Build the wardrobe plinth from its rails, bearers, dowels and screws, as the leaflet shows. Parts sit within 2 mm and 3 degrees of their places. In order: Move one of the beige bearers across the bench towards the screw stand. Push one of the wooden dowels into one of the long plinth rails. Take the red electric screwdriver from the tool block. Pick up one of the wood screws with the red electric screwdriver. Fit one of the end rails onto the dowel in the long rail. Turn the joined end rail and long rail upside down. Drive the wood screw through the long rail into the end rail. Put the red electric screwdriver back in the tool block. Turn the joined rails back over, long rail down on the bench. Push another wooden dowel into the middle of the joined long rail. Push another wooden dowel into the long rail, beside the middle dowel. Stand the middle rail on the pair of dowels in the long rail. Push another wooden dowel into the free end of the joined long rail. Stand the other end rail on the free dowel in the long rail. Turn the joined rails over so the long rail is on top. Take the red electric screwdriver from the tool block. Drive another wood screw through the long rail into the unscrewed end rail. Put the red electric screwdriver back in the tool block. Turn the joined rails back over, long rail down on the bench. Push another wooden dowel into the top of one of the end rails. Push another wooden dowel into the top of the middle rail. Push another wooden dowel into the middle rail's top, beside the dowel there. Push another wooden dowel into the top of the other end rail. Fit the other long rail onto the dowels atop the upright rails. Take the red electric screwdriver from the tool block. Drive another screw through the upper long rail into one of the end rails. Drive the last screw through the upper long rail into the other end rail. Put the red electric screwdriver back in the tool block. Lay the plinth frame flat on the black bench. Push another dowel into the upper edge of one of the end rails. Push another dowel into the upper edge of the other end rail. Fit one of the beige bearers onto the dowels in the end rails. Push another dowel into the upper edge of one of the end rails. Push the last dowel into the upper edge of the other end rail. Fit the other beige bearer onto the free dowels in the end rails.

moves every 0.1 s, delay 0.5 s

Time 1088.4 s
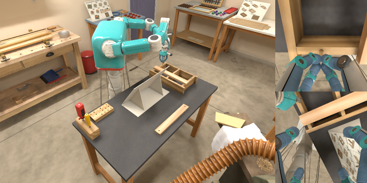C541 R553673600500600500463500407092t500447623i553500623m500553623r447500623e529633534 L564730636500600500501500400003t500508624i508500624m500491624r492500624e528658696

L500508501
L499510500i490500495
R500499501 L499514501t500482488i473500481m500525482r526500482
L499516502t500480486i469500477m500529478r529500478
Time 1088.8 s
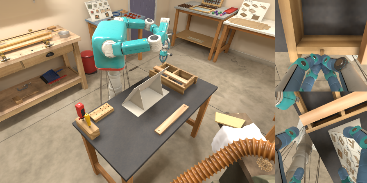C541 R553673600500600500463500407092t500447623i553500623m500553623r447500623e529633534 L564730636500600500500500400000t500507625i507500625m500493624r493500624e528658696

L499517502t500483489i476500483m500520486r523500484
L498519502t500488493i483500489m500513492r516500490
L498519502t500492496i488500493m500508496r511500494
hold
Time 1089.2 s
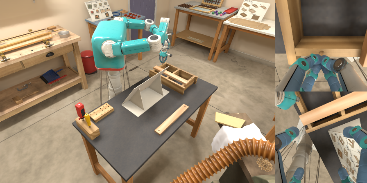C541 R552673600500600500463500407092t500447623i553500623m500553623r447500623e529633534 L564733636501600499500499400000t500505624i507500625m500494624r493500624e528660695

hold
L498516503
hold
L498517503
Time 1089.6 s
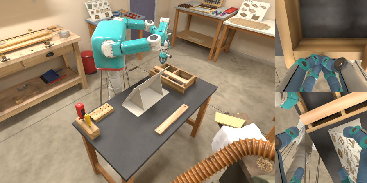C541 R552673600500600500463500407092t500447623i553500623m500553623r447500623e529633534 L564735636501600499501499400000t500506624i506500624m500496622r493500624e528661695

L498519503
L498521503
L498523503
hold
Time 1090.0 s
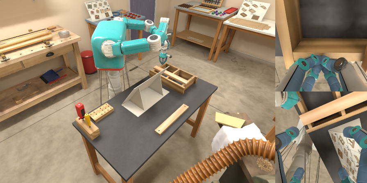C541 R552673600500600500463500407092t500447623i553500623m500553623r447500623e529633534 L564735636501600499500499400000t500505624i506500624m500495622r493500624e528661695

L498521503
hold
L498519504
hold
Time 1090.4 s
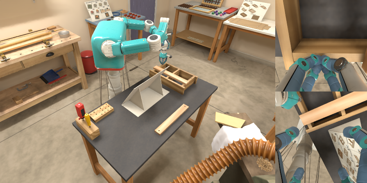C541 R552673600500600500463500407092t500447623i553500623m500553623r447500623e529633534 L564736636502600499501499400000t500506624i506500624m500495622r494500624e528662695

hold
L498520504
L498522504
hold
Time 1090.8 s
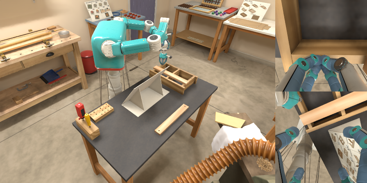C541 R552673600500600500463500407092t500447623i553500623m500553623r447500623e529633534 L565737636502600499500499400000t500506624i506500624m500493624r493500624e528662695

L498523504
hold
L497521504
Lt500489495i487500494m500514493r516500493
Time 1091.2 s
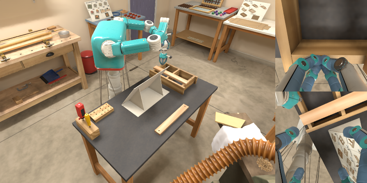C541 R552672600500600500463500407092t500447623i553500623m500553623r447500623e529633534 L565737636502600499500499400000t500506624i505500624m500493624r492500624e528662695

Lt500489494i486500493m500515492r517500492
L497516504t500494497i493500496m500508496r509500496
L497506503t500500499i500500499m500501500r501500500
L497494502t500502500i501500500m500498500r499500500
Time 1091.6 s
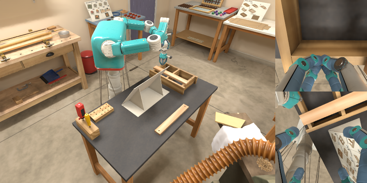C541 R552673600500600500463500407092t500447623i553500623m500553623r447500623e529633534 L565737636502600499500499400001t500507624i505500623m500492624r490500624e528662694

L497480501t500502500i502500500m500497500r497500500
L497471499t500503499i503500499m500496499r496500499
L498472498t500507499i508500499m500492499r492500499
L499480499t500508499i509500500r494500499
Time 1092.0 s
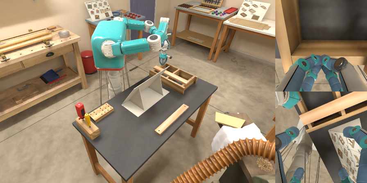C541 R552673600500600500463500407092t500447623i553500623m500553623r447500623e529633534 L565737636501600499500499400002t500507625i506500624m500492624r490500625e528662694

L500490500t500505499
hold
R498499500 Lr500500499
Lr501500500
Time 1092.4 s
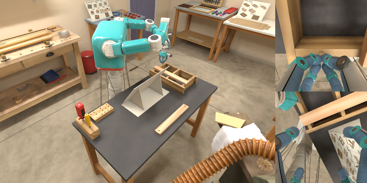C541 R553673600500600500463500407092t500447623i553500623m500553623r447500623e529633534 L564729636500600500500500400008t500511624i508500623m500489624r487500624e529657696

hold
hold
L499500500
hold
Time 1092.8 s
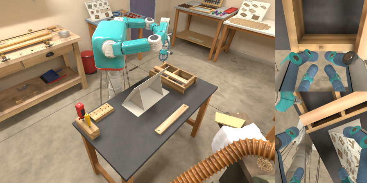C541 R553673600500600500463500407092t500447623i553500623m500553623r447500623e529633534 L564725636500600500501500400020t500517623i516500623m500483623r483500623e529656696

L499500501
hold
hold
R507498488501504501500 Lt500504500i504500500m500496500r496500500
R516497475503508502500 Lt500512500i513500500m500488500r487500500
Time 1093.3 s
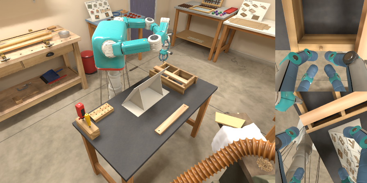C541 R553673600500600500463500407092t500447623i553500623m500553623r447500623e529633534 L564726636500600500500500400020t500517623i516500623m500483623r483500623e529656696

R525498460505513503500 Lt500520500i521500500m500480500r479500500
R530500450506516504500 Lt500524500i526500500m500475500r474500500
R530506444506517504500 Lt500524500i526500500m500474500r474500500
R526513441505517503500
R521518439504516503500
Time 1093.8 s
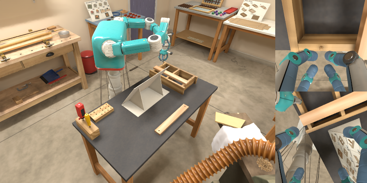C541 R555673597499600501460500409092t500447623i553500623m500553623r447500623e529634529 L564726636500600500501500400025t500519623i518500623m500481623r482500623e529656696

R517521439503516502500
R513524439502516501500
R508525439501515501500
R503526439501514501500
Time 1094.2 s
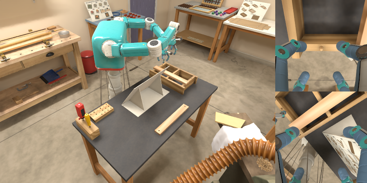C541 R567675575494599511439505421092t500447623i553500623m500553623r447500623e526638512 L564726636500600500501500400081t500548624i547500624m500454624r453500624e529656696

R500527439500514501500
R497528440499513501500
R494528440498513501500
R490527441498513500500
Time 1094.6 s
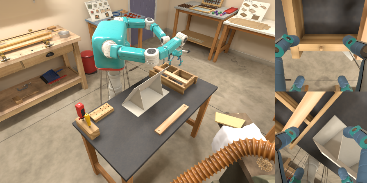C541 R574685548495599516422506438092t500447623i553500623m500553623r447500623e519644495 L564726636500600500501500400091t500553623i553500624m500448623r447500624e529656696

R487527441498512500500
R484527441497511500500
R482527441496511500500
R480527443496511500500
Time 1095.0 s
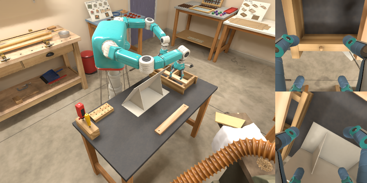C541 R574696525496598517412505453092t500447623i553500623m500553623r447500623e511648485 L564726636500600500500500400091t500553623i553500624m500447623r447500624e529656696

R478527444495511500500
R475527445495510500500
R473528447495510500500
R473528449495509500500
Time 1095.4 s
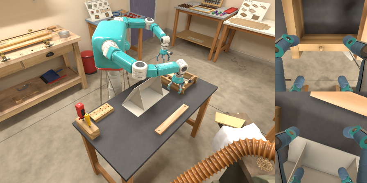C541 R568710496499599514404503472092t500447623i553500623m500553623r447500623e497652472 L564726636500600500501500400092t500553623i553500624m500447623r447500624e529656696

R475525453495508500500
R479520462496506500500
R484514474497505501500
R492506487
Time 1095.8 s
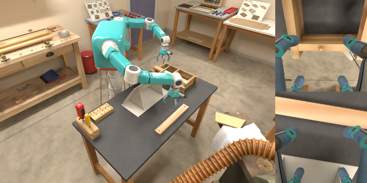C541 R558722472500600508401501487092t500447623i553500623m500553623r447500623e486654465 L564726636500600500501500400092t500553623i553500624m500447623r447500624e529656696

R498501496
hold
hold
hold
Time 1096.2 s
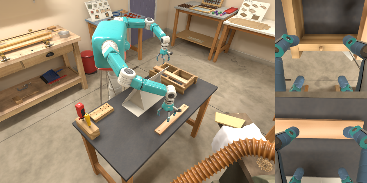C541 R548733454500600501400500498092t500447623i553500623m500553623r447500623e480656463 L564726636500600500501500400092t500553623i553500624m500447623r447500624e529656696

hold
hold
R500498501
hold
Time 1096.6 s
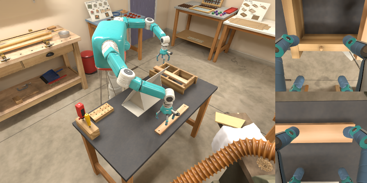C541 R547734451500600500400500500092t500447623i553500623m500553623r447500623e480656463 L564726636500600500501500400092t500553623i553500624m500447623r447500624e529656696

hold
hold
R500510500
R502523501
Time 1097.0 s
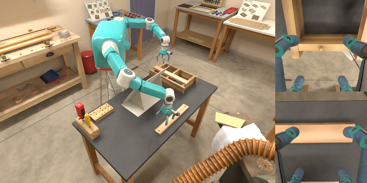C541 R547734451500600500400500500092t500447623i553500623m500553623r447500623e481656463 L564726636500600500501500400092t500553623i553500624m500447623r447500624e529656696

R503534501499499500500
R502538501
R501533501
R500525501
